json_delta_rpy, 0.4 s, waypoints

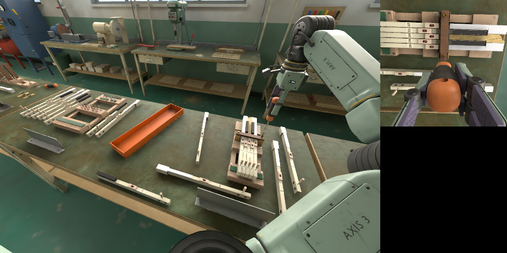R 775 -123 240, 0 0 -100, 100 4 0, 31. Base. Camera 235 29 538, 71 26 -66, 34 -94 0

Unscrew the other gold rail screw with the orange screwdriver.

{"arm": {"position": {"x": -3.1, "y": -1.7, "z": -2.0}, "rotation": {"roll": -0.1, "pitch": -0.1, "yaw": 56.1}, "grip": 0.18}}
